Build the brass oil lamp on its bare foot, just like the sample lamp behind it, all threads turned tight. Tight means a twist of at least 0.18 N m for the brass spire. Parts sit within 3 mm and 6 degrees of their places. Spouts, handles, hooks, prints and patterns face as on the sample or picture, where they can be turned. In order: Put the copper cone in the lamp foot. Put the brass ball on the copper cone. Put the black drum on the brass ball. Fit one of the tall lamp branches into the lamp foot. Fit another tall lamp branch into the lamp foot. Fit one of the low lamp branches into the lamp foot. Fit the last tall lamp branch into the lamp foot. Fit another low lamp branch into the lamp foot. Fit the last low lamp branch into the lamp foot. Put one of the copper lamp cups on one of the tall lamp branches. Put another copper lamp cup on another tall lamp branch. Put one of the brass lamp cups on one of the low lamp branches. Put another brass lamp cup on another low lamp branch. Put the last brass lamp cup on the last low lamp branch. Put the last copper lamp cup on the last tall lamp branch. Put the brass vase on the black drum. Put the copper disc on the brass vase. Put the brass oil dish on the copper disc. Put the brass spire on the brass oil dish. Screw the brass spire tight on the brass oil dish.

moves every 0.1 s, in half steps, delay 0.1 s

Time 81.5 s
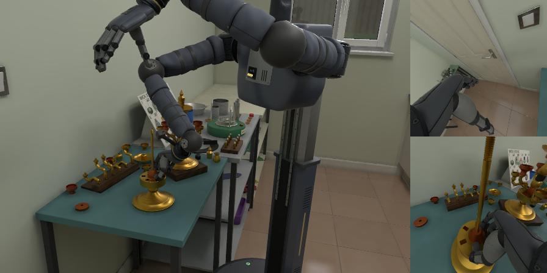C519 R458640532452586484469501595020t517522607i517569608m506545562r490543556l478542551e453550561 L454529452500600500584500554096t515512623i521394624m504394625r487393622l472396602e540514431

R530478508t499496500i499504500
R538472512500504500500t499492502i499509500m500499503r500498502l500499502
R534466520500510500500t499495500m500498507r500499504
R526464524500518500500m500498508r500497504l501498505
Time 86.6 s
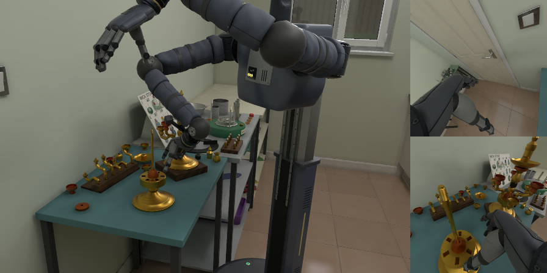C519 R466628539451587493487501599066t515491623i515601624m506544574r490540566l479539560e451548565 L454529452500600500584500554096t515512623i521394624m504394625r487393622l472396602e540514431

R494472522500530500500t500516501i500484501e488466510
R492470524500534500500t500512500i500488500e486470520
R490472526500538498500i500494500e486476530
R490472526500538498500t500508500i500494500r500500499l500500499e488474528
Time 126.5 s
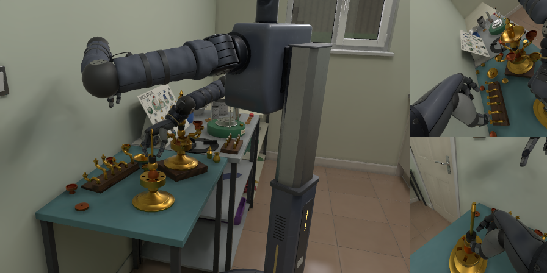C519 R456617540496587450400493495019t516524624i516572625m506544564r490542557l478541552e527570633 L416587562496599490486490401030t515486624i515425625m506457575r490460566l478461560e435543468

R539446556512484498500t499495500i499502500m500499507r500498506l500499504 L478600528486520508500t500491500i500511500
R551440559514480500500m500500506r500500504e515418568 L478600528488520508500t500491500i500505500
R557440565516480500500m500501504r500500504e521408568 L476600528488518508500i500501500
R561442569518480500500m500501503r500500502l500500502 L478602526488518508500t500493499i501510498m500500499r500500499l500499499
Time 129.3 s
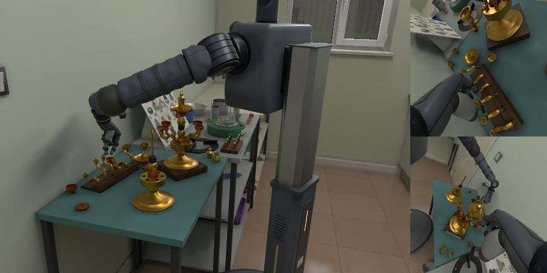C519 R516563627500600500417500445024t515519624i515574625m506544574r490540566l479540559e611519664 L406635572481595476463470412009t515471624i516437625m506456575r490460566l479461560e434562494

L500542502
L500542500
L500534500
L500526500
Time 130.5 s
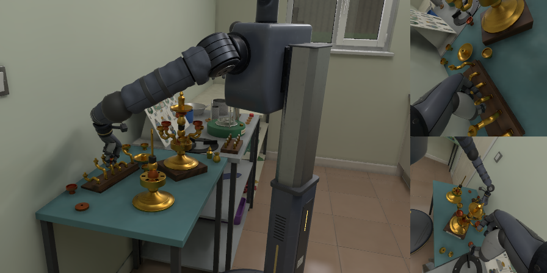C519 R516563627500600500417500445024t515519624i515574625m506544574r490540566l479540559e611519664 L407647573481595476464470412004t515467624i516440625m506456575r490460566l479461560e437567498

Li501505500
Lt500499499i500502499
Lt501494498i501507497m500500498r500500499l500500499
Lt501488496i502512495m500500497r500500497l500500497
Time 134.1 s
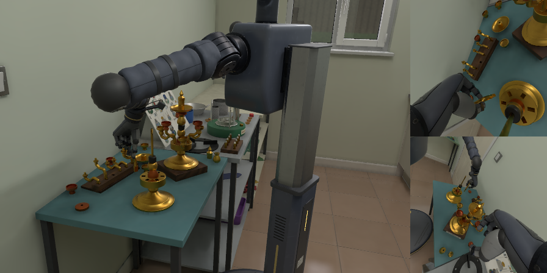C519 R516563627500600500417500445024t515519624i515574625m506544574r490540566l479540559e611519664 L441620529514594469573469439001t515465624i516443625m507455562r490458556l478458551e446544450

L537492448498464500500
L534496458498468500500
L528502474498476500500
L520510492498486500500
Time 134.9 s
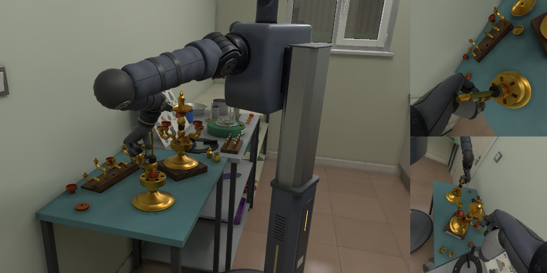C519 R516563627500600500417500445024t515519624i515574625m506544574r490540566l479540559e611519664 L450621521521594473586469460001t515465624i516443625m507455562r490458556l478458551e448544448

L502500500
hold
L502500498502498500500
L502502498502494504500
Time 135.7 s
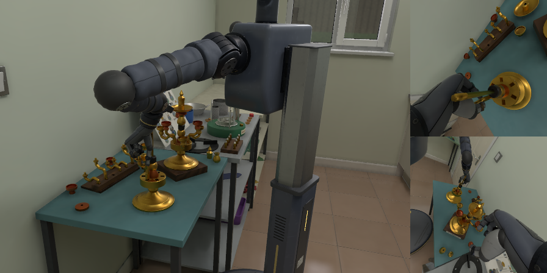C519 R516563627500600500417500445024t515519624i515574625m506544574r490540566l479540559e611519664 L451622521520595475588471463001t515465624i516443625m507455562r490458556l478458551e448544448

L500506502
L500506500
L500506500
hold
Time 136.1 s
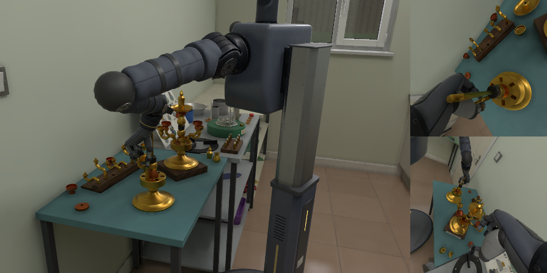C519 R516563627500600500417500445024t515519624i515574625m506544574r490540566l479540559e611519664 L451624521520595475588471462001t515465624i516443625m507455562r490458556l478458551e448545448

Lt503487496i502512496r500499500
hold
hold
L500494500
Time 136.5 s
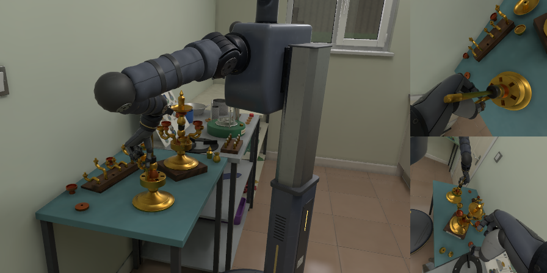C519 R516563627500600500417500445024t515519624i515574625m506544574r490540566l479540559e611519664 L451624521520595475588471462001t516464624i516443625m507455562r490457556l478458551e448545448

L500490500
L500488500
L500488500
L500492500
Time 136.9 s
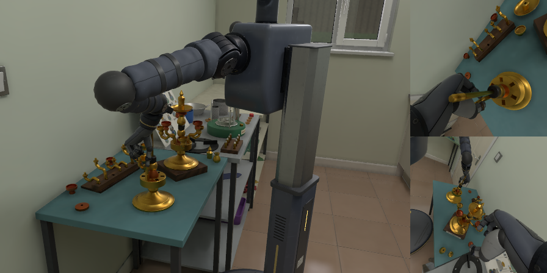C519 R516563627500600500417500445024t515519624i515574625m506544574r490540566l479540559e611519664 L451622521520595475588471463001t516464624i516443625m507455562r490457556l478458551e448544448

hold
Lt500488496i502513495
hold
hold
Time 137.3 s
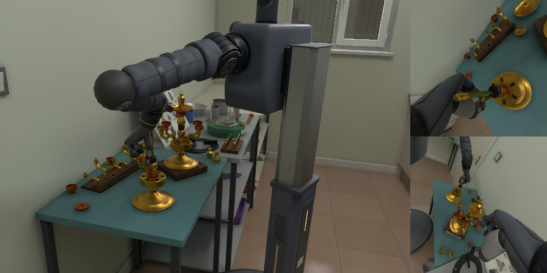C519 R516563627500600500417500445024t515519624i515574625m506544574r490540566l479540559e611519664 L451622521520595475588471462001t515464624i516443625m507455562r490457556l478458551e448544448

L500502502496502500500
L500506502492506498500
L500506502
L500504500
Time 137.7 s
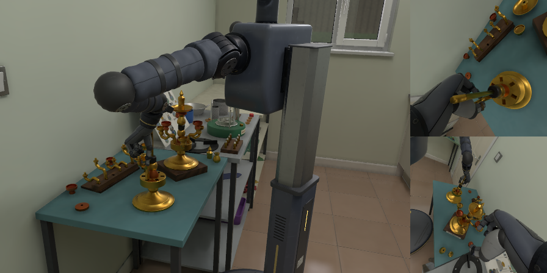C519 R516563627500600500417500445024t515519624i515574625m506544574r490540566l479540559e611519664 L450622521520594471587469461001t515464624i516443625m507455562r490457556l478458551e448546449

L500504500
L500506498
L502508500
L502508500
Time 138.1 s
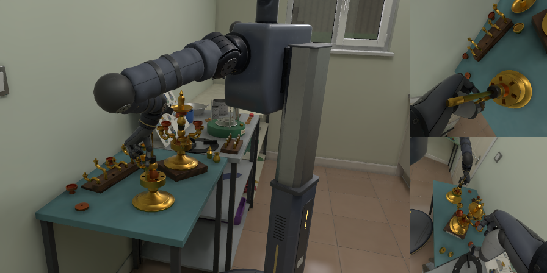C519 R516563627500600500417500445024t515519624i515574625m506544574r490540566l479540559e611519664 L450623521520594471587469461001t514465624i516443625m507455562r490457556l478458551e448546449

L502508500t504488496
L500508498
hold
hold
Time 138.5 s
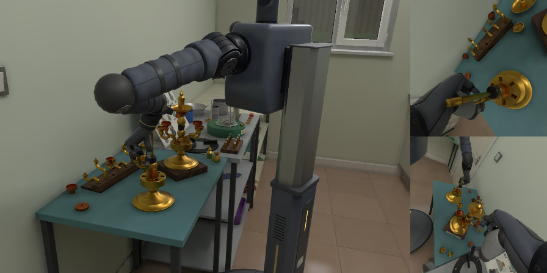C519 R516563627500600500417500445024t515519624i515574625m506544574r490540566l479540559e611519664 L450623521520594471587469461001t514465624i516444625m507455562r490457556l478458551e448546449

L502498498
L500490500500500500500
L500490500500500502500
hold
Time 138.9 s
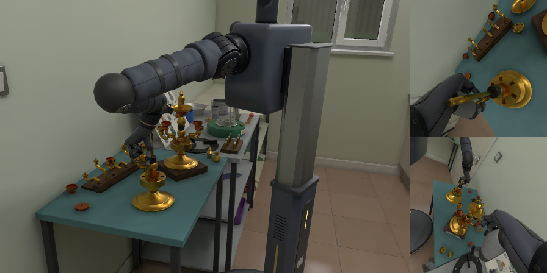C519 R516563627500600500417500445024t515519624i515574625m506544574r490540566l479540559e611519664 L450622521520594471587470461001t516466624i516444625m507455562r490457556l478458551e448546449

hold
hold
L500500500504500496500
L498502500508500492500
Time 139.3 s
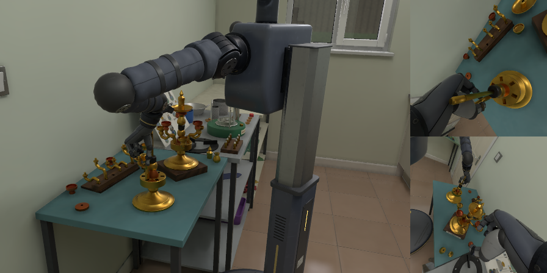C519 R516563627500600500417500445024t515519624i515574625m506544574r490540566l479540559e611519664 L451622521520594472587469461001t516466624i516444625m507455562r490457556l478458551e448545449

L498502500510498492500
L500500500510498492500
L500500500
L500502500502500498500
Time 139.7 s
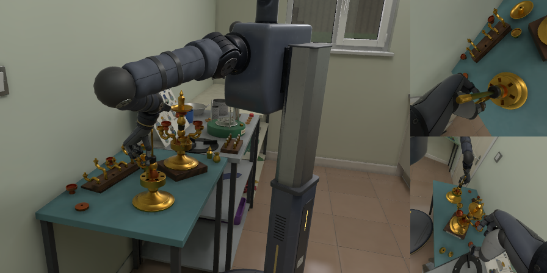C519 R516563627500600500417500445024t515519624i515574625m506544574r490540566l479540559e611519664 L450622522525594478585467459001t516466624i516444625m507455562r490457556l478458551e449541446

L500504500
L500506500
L500508500
L502506500
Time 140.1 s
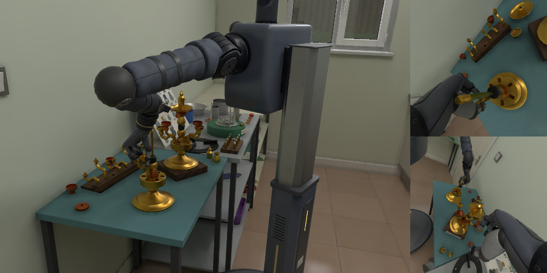C519 R516563627500600500417500445024t515519624i515574625m506544574r490540566l479540559e611519664 L450624521526594478585467459001t515466624i516444625m507455562r490457556l478458551e449542446

L502506500
hold
hold
L502492500t503486496i502511496
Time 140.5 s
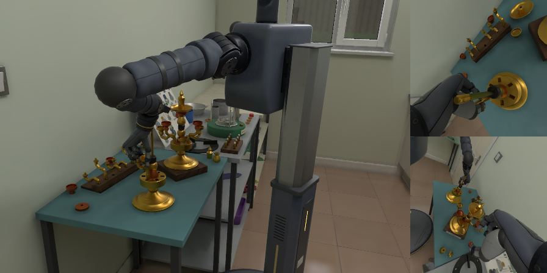C519 R516563627500600500417500445024t515519624i515574625m506544574r490540566l479540559e611519664 L450624521526594478585467459001t515466624i516444625m507455562r490457556l478458551e449542446

L500484500
L500486500
hold
hold
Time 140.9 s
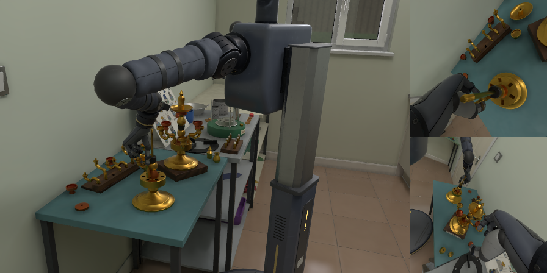C519 R516563627500600500417500445024t515519624i515574625m506544574r490540566l479540559e611519664 L450622521526594478585467459001t516465624i516443625m507455562r490457556l478458551e449541446

hold
L498502502496498498500
L500504504492496494500
L500504504
L500504502498500498500
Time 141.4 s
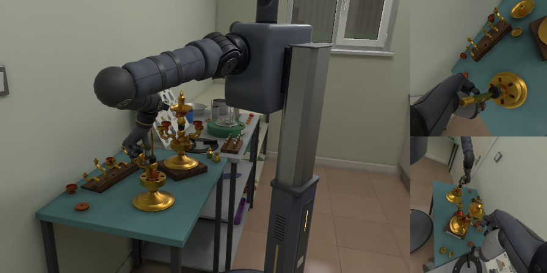C519 R516563627500600500417500445024t515519624i515574625m506544574r490540566l479540559e611519664 L450622522529593475585464462001t516465624i516443625m507455562r490457556l478458551e448543447

L500506500
L502506498
L502506500
L500506500
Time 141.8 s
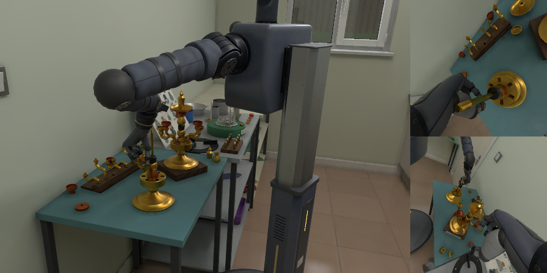C519 R516563627500600500417500445024t515519624i515574625m506544574r490540566l479540559e611519664 L450623522529592475585463462001t516465624i516443625m507455562r490457556l478458551e448543448

L500506500
hold
hold
L500494500
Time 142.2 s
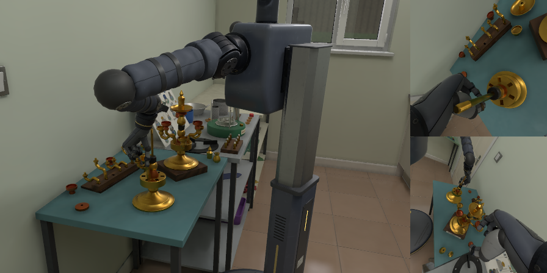C519 R516563627500600500417500445024t515519624i515574625m506544574r490540566l479540559e611519664 L450623522529593475585464462001t515465624i516443625m507455562r490457556l478458551e448544448

L494484502500500500500
L480484508500500502500
L470490512
L470496512
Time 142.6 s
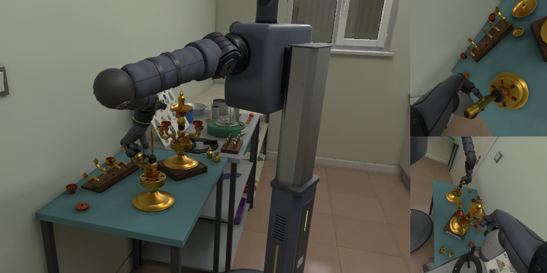C519 R516563627500600500417500445024t515519624i515574625m506544574r490540566l479540559e611519664 L446621524528593475585464462001t516465624i516443625m507455562r490457556l478458551e448543448

L476498510
L486498506
hold
hold
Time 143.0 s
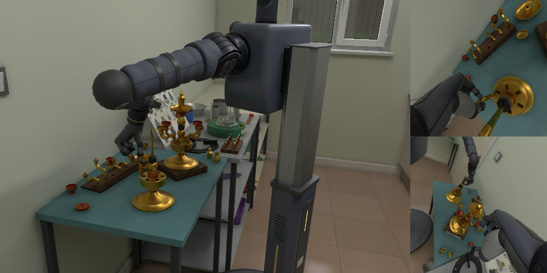C519 R516563627500600500417500445024t515519624i515574625m506544574r490540566l479540559e611519664 L443621525528593475585464462001t516465624i516443625m507455562r490457556l478458551e447544449

hold
L512500494500500504500
L522502490498502506500
L530502486496502508500
L532502484496502508500
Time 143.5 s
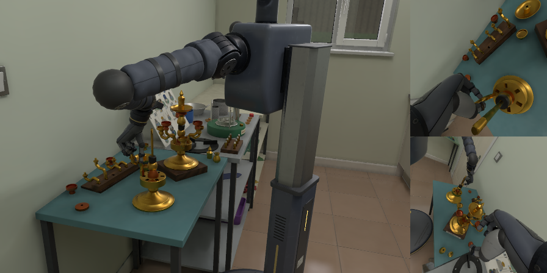C519 R516563627500600500417500445024t515519624i515574625m506544574r490540566l479540559e611519664 L446621523525593474586466462001t516465624i516443625m507455562r490457556l478458551e448544448

L526504488498502506500
L514506494498500504500e498502504
L506506498e496500506
L500504500
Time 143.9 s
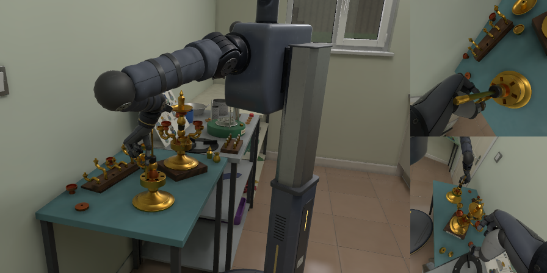C519 R516563627500600500417500445024t515519624i515574625m506544574r490540566l479540559e611519664 L450622521521594472587469462001t516465624i516443625m507455562r490457556l478458551e448544449

L500504500
L500506500
L500508500
L500506500
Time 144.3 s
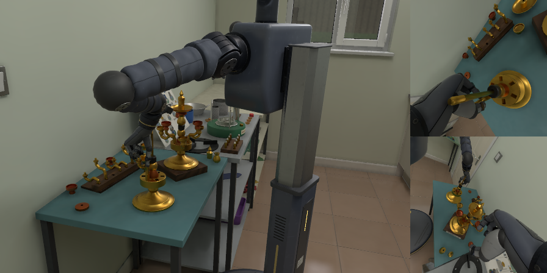C519 R516563627500600500417500445024t515519624i515574625m506544574r490540566l479540559e611519664 L450624521521594472587469462001t516465624i516443625m507455562r490457556l478458551e448545449

hold
hold
L500500500
Lt501487495
hold
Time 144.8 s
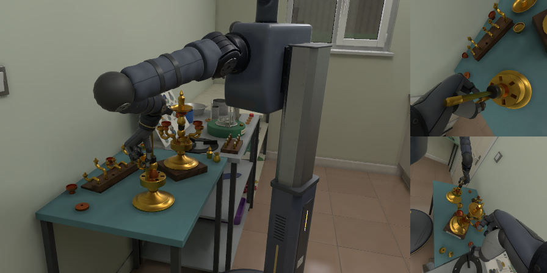C519 R516563627500600500417500445024t515519624i515574625m506544574r490540566l479540559e611519664 L450624521521594472587469462001t516465624i516443625m507455562r490457556l478458551e448545449

L502506500
L502514500
L500518500
L500516500t501490497i501509497
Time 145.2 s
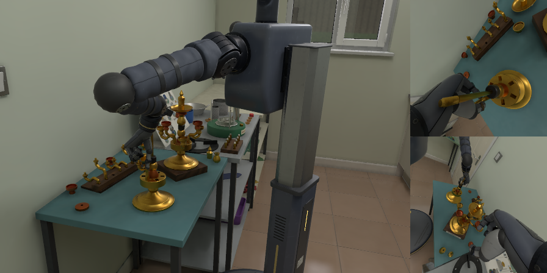C519 R516563627500600500417500445024t515519624i515574625m506544574r490540566l479540559e611519664 L450627521521594472587469462001t516465624i516443625m507455562r490457556l478458551e448546449

L500510500t500497499i500503499
Lt500501500i500499500
Lt500502500i500498500
Lt500503500i500497500
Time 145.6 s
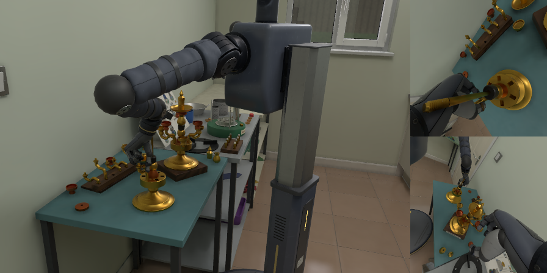C519 R516563627500600500417500445024t515519624i515574625m506544574r490540566l479540559e611519664 L450628521521594472587469462003t515466624i516442625m507455562r490457556l478458551e448547450

Lt501503500i500497500
Lt500502500i499497500m500500501
Li499497500m500500502r500502504l500501501
L500498498i499497500m500501504r500501504l501502505
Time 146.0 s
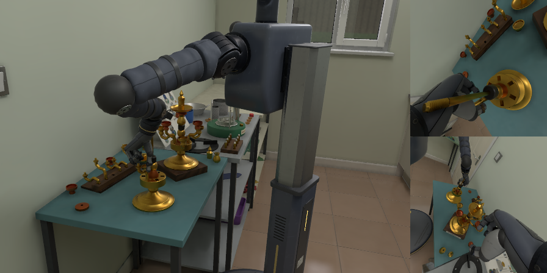C519 R516563627500600500417500445024t515519624i515574625m506544574r490540566l479540559e611519664 L450628521521594472587469462008t516469624i515438625m507455563r490458557l478458551e448547450

L498488496t500501500m500502508r500501507l500502504
L494478496500504500500i500499500m500501504r500501505l500501506
L482480508502516502500m500502504r500501505
L472490524502528504500m500501504r500500502l501501503
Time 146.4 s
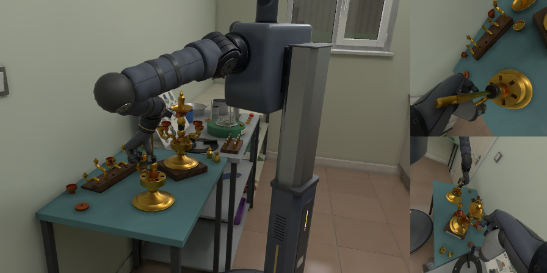C519 R516563627500600500417500445024t515519624i515574625m506544574r490540566l479540559e611519664 L449625521520594472586469459009t515470624i515436625m507456569r490459564l478461557e448544448

L464498532502534506500r500500502l501500501
L462502536504538506500l501500501
L462504538506538506500m499499501l500500501
L462504536506538504500
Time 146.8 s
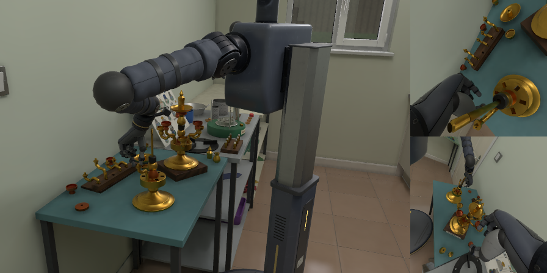C519 R516563627500600500417500445024t515519624i515574625m506544574r490540566l479540559e611519664 L441625527509595470574474438008t515470624i515436625m507458573r490460566l479461559e447546450

L462502534506538504500m500499501
L462502534506538504500
L462502536506538504500
L460502536506538504500
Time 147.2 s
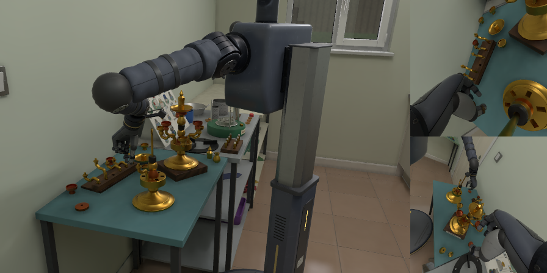C519 R516563627500600500417500445024t515519624i515574625m506544574r490540566l479540559e611519664 L431626536497596473551479417009t515470624i515436625m506457574r490460566l479461560e445546452

L460502536506538504500
L462502534508538504500
L462504534508538502500
L460504534508538502500
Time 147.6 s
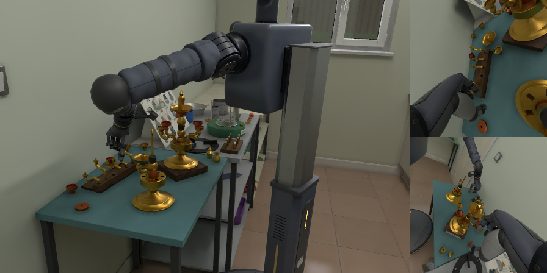C519 R516563627500600500417500445024t515519624i515574625m506544574r490540566l479540559e611519664 L424626543489597479529484406009t515470624i515436625m507457574r490460566l479461560e443548455

L460502534508540502500
L462504532506540502500
L460504532506538500500
L460504534506538500500
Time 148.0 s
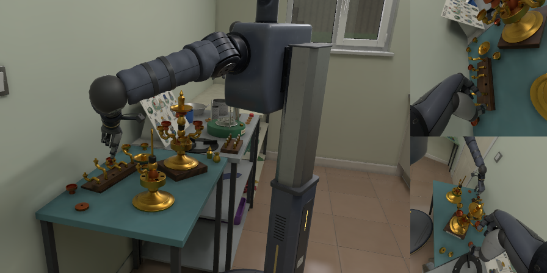C519 R516563627500600500417500445024t515519624i515574625m506544574r490540566l479540559e611519664 L414627551483598489498489401009t515470624i515436625m507457574r490460566l479461560e440550461

L460502534506538500500e482510540
L460504534506540500500
L460510534508538498500
L464516532508536498500
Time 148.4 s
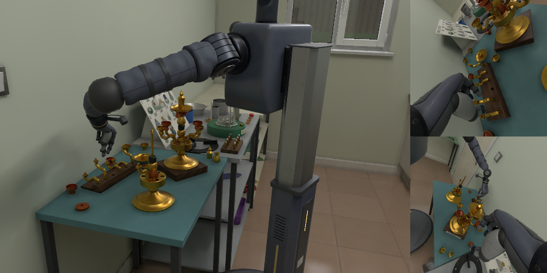C519 R516563627500600500417500445024t515519624i515574625m506544574r490540566l479540559e611519664 L406628558482598498473493404009t515470624i515436625m507457574r490460566l479461560e437554471

L476526520504526500500
L488530510502514500500
L496520502
L500506500
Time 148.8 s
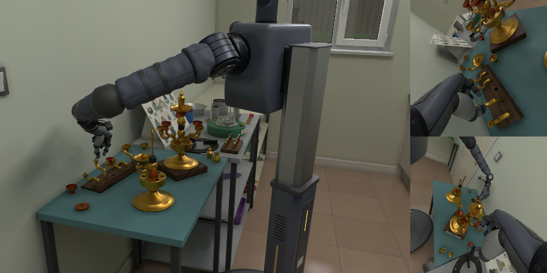C519 R516563627500600500417500445024t515519624i515574625m506544574r490540566l479540559e611519664 L401633562483599504459496409009t515470624i515436625m507457574r490460566l479461560e436559477

hold
hold
L500510500500496502500
L502520502498494504500
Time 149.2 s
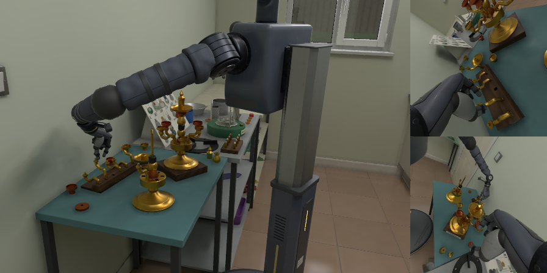C519 R516563627500600500417500445024t515519624i515574625m506544574r490540566l479540559e611519664 L401634562482598504460496409009t515470624i515436625m507457574r490460566l479461560e436559477

L502534502
L500542502500498502500
L500540500
L500534500
